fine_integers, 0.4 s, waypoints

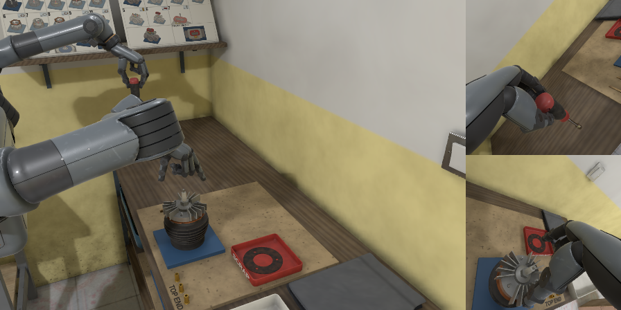R 505 24 234, 4 -4 -100, 79 -61 5, 70, tips 16 -12 122, 29 104 124, 6 45 77, -13 40 66. L 499 447 398, 0 0 -100, -94 34 0, 20, tips 16 -28 124, 25 -67 125, 6 -60 123, -14 -43 57. Base. Camera 223 -862 738, 40 81 -43, 89 -45 -2
50453,2361,23390,27759,13640,261,6986,1643,-1175,12213,2889,10433,12408,560,4490,7746,-1312,4037,6634,49928,44732,39795,-18024,25726,74,1976,1631,-2754,12355,2536,-6734,12498,560,-6027,12311,-1358,-4313,5672,0,0,0

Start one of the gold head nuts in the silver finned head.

49836,1326,23344,27759,13640,267,6703,1644,-778,12302,2842,10304,12449,560,4401,7475,-1319,4038,6643,49904,44731,39844,-18023,25724,76,501,1916,-4159,11972,2440,-5479,12102,460,-5856,12237,-1350,-4322,5674,0,0,-1
